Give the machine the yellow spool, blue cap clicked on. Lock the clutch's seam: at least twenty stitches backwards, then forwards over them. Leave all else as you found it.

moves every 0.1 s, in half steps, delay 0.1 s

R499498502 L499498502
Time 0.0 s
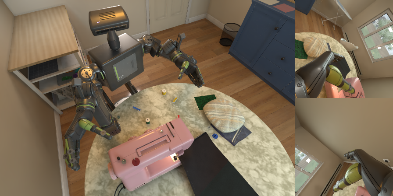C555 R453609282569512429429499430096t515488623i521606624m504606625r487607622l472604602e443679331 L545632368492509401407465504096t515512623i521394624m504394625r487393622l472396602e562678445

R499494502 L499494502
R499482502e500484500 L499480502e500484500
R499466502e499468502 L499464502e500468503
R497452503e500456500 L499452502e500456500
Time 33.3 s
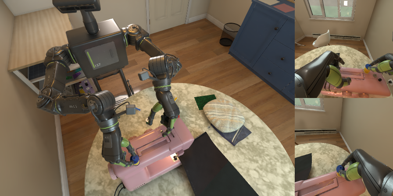C555 R479634282544589490478500402004t516534625i515560626m507545563r490543557l478542551e396621336 L503624305458579455427500568032t515486624i515421625m506456574r490460566l479461560e525638398

R499494502
hold
R499492502
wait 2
R497498503500500500500
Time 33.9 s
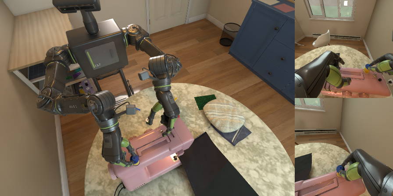C555 R479634282544589490478500402004t515534625i515560626m507545563r490543557l478542551e396621336 L503624305458579455427500568032t515486624i515421625m506456574r490460566l479461560e525638398

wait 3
Rt501518493i503482493 L500502513497496497500t500509500i500491500
R497494503t501511496i502489496m500498503r500500502l501499502 L501506527494492495500t500521500i500479500
R491482505494494498500t500491499i500509499m500497506r500498507l501499503 L505510541491490492500t500525499i500476498
R481466510488486498500t500472500i499528500m500499510r501496507l500498505 L506512549489488491500
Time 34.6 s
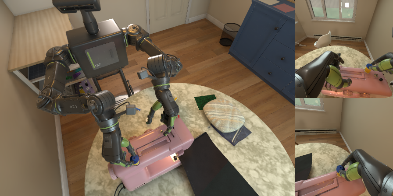C555 R479634282544589490479499402003t515534624i515560626m507544564r490543558l478541552e395621335 L504625309462578451424504565053t515499625i514405626m506456574r490460566l479461560e528642402

R470464524484480497500t500454499i498546500r500498507l500499503 L503514557485486490500i501494498
R461478543481476498500t500460498i500539498m500501505 L501518558483484489500
R456506565480474499500t500477498i501521497l500500502 L502522554486484489500
R455530582480476499500 L499524548486484489500
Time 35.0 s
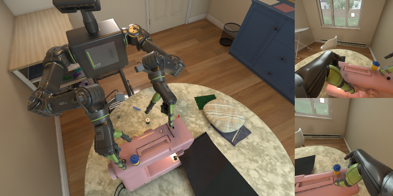C555 R473628289547587485494486401067t515491623i515603624m507544573r490540565l478540556e380625333 L506629320475574438418518554069t515512623i515399625m506456574r490460566l479461560e533650410

R454540590481476498500i500501500e412540500 L494528545486484489500
R453542591483476499500l501500502 L490532541486484489500
R454548587482476500500 L482536537490484487500
R458558579480474499500 L476544535496482483500
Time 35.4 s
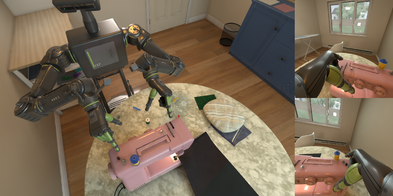C555 R463636307551584481511471405072t515488623i515606624m507544574r490540566l478540558e362634334 L505636329490569428414530541069t515512623i515399625m506456574r490460566l479461560e533657416

R462572565480472499500l500499501 L468548526498480483500e482520488
R466582547480470499500 L463552519500480484500e474518478
R473592530482470500500 L459558512500480484500e465524473
R479598516483472499500 L455560510500480484500e459526471
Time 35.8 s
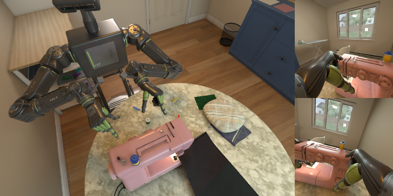C555 R455652320556580479530457415072t515488623i515606624m507544574r490540566l478539560e344645340 L499647334509568427413542528069t515512623i515399625m506456574r490460566l479461560e528662412

R483604504483472499500 L455558507498482483500e438554477
R487602497483472499500 L459554505499482486500e418584492
R493594489487478500500 L470550499499484489500e426576501
R500580484490484500500 L485538490499490492500e449546505
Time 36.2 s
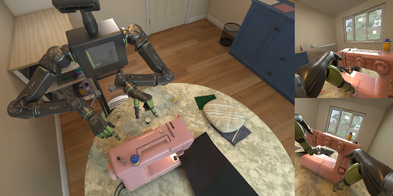C555 R452675320561577481546447429072t515488623i515606624m507544574r490540566l478539560e334654348 L490660335527566430416551516069t515512623i515399625m506456574r490460566l479461560e513676409

R507562482 L498526483499494494500e475522505
R508542484497498500500 L508516484498498499500e492508504
R506520489 L508508491
R503504500500500500500
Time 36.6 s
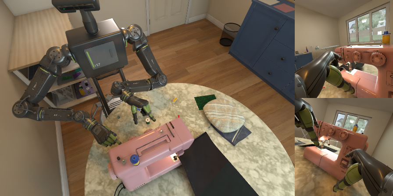C555 R453688316561577482550444434072t515488623i515606624m507544574r490540566l478539560e335659350 L490666331532564430417554512069t515512623i515399625m506456574r490460566l479461560e510679410

hold
R499496502
hold
hold
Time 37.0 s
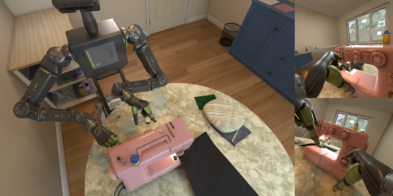C555 R453688316562577482550444434072t515488623i515606624m507544574r490540566l478539560e335659350 L490666331531564430417554512069t515512623i515399625m506456574r490460566l479461560e510679410

hold
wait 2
R505496504
hold
hold
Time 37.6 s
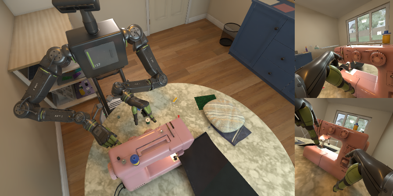C555 R453687316562577482550444434072t515488623i515606624m507544574r490540566l478539560e336659350 L490666331531564430417554512069t515512623i515399625m506456574r490460566l479461560e510679410

R502498501
hold
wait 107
R505508491 L505500497
R508518481 L509504489e492508504
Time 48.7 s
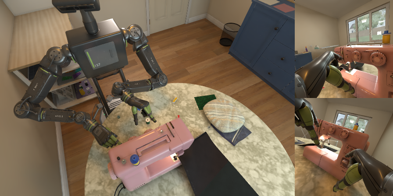C555 R454688315562577482550444434072t515488623i515606624m507544574r490540566l478539560e336659350 L490666331531564430417554512069t515512623i515399625m506456574r490460566l479461560e510679410

R508522481 L510506485e488512505
R507522485 L507506485e489510504
R506520492 L507504488e494506501
R503520497 L508504491
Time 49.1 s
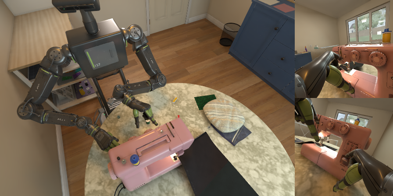C555 R455694311562577482550444434071t515488623i515605624m507544574r490540566l478539560e338662350 L492668327531564430417554512069t515512623i515399625m506456574r490460566l479461560e508681411

R503518500
R502518501 L503498500
R500520503
R500520503
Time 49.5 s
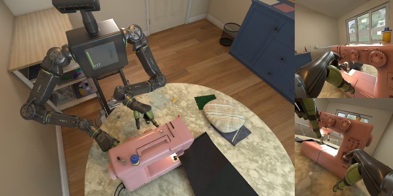C555 R455698311562576482550444434073t515488623i515607623m507544574r490540566l478539560e339665351 L492668326531564430417554513069t515512623i515399625m506456574r490460566l479461560e508681411

R502514501i500498501
R502506501
Ri499496501
hold
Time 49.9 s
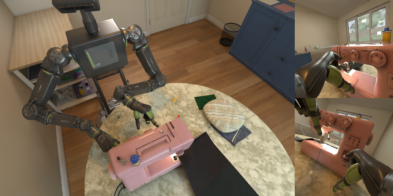C555 R455699311562576481549443434073t515488623i516608623m507544574r490540566l478539560e339667352 L492668326531564430417554513069t515512623i515399625m506456574r490460566l479461560e508681411

Ri499495502
hold
Ri499494502
Ri499494502
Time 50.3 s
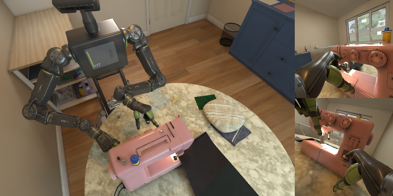C555 R455699311562576481549443434073t515488623i516607623m507544574r490540566l478539560e339667352 L492668326531564430417554512069t515512623i515399625m506456574r490460566l479461560e508681411

Ri499494502
L504496498
Ri498493502 L509494495
L509494492
L509496489
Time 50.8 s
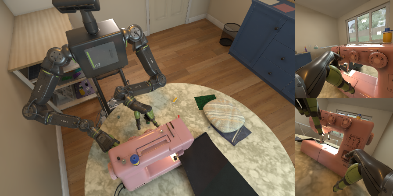C555 R455699311562576481549443434072t515488623i515606623m507544574r490540566l478539560e339667352 L494667325531564430417554512069t515512623i515399625m506456574r490460566l479461560e508681411

L506498492
Li500495498
Ri499493502 L499500507i501493498
L493500518i501492498
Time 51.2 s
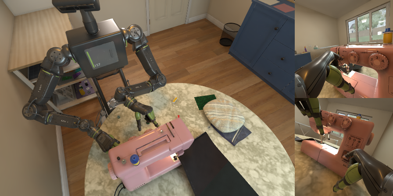C555 R455699311562576481549443434072t515488623i515606623m507544574r490540566l478539560e339666352 L494667324532564430417554512069t515512623i515399625m506456574r490460566l479461560e508681410

L493500518i501492497
Li500498500
Ri500493502 L501498506i500501501
hold
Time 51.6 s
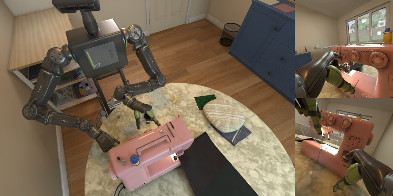C555 R456699311562576481549443434072t515488623i515606623m507544574r490540566l478539560e339667352 L493667326531564430417554512073t515512623i515392623m506456574r490460566l479461560e508681411

hold
hold
hold
Ri499492502
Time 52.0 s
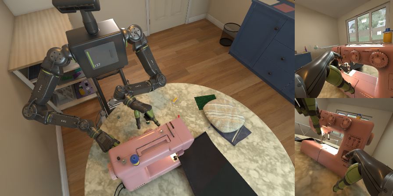C555 R455699310562576481549443434072t515488623i515606623m507544574r490540566l478539560e339667352 L493667326531564430417554512072t515512623i516394624m506456574r490460566l479461560e508681411

Ri499491502
Ri499490502
Ri499489503
Ri499488503
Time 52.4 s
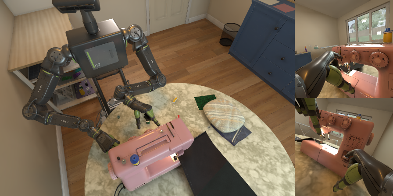C555 R456699310562576481549443434072t515488623i515605623m507544574r490540566l478539560e339666352 L493667326531564430417554512072t515512623i516394624m506456574r490460566l479461560e508681411

Ri499487503
Ri500486503
hold
hold
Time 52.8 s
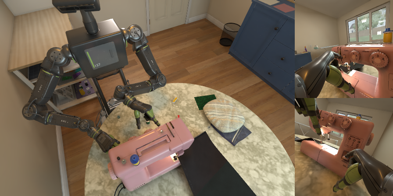C555 R456699310562576481549443434071t515488623i515604624m507544574r490540566l478539560e339666352 L493667326531564430417554512072t515512623i516394624m506456574r490460566l479461560e508681411

hold
hold
Ri499488503
hold
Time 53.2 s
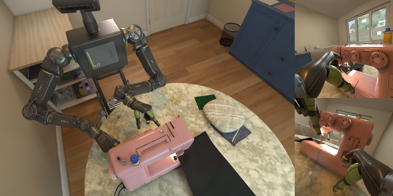C555 R456699310562576481549443434071t515488623i516604624m507544574r490540566l478539560e339666352 L493667326531564430417554512072t515512623i516394624m506456574r490460566l479461560e508681411

hold
hold
hold
hold
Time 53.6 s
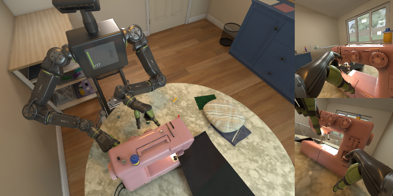C555 R456699310562576481549443434071t515488623i515604624m507544574r490540566l478539560e339666352 L493667326531564430417554512072t515512623i516394624m506456574r490460566l479461560e508681411

hold
hold
hold
hold
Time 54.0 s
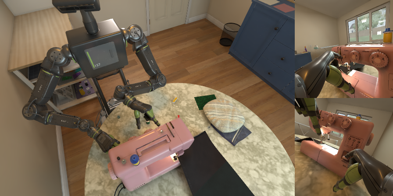C555 R456698310562576481549443434071t515488623i515604624m507544574r490540566l478539560e339666352 L493667326531564430417554512072t515512623i516394624m506456574r490460566l479461560e508681411

hold
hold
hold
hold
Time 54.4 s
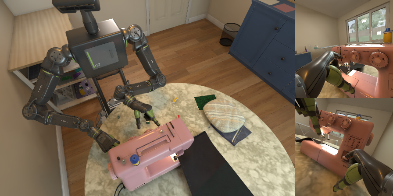C555 R456698310562576481549443434071t515488623i515604624m507544574r490540566l478539560e339666352 L493667326531564430417554512072t515512623i516394624m506456574r490460566l479461560e508681411

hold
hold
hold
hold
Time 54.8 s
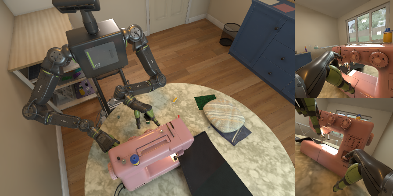C555 R456698310562576481549443434071t515488623i515604624m507544574r490540566l478539560e339666352 L493667326531564430417554512072t515512623i516394624m506456574r490460566l479461560e508681411

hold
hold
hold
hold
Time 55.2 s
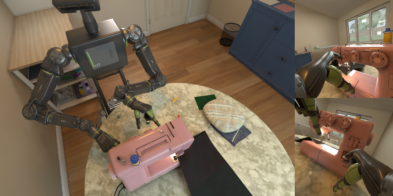C555 R456698310562576481549443434071t515488623i515604624m507544574r490540566l478539560e339666352 L493667326531564430417554512072t515512623i516394624m506456574r490460566l479461560e508681411

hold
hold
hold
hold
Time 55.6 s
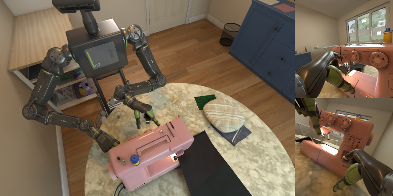C555 R456698310562576481549443434071t515488623i515604624m507544574r490540566l478539560e339666352 L493667326531564430417554512072t515512623i516394624m506456574r490460566l479461560e508681411

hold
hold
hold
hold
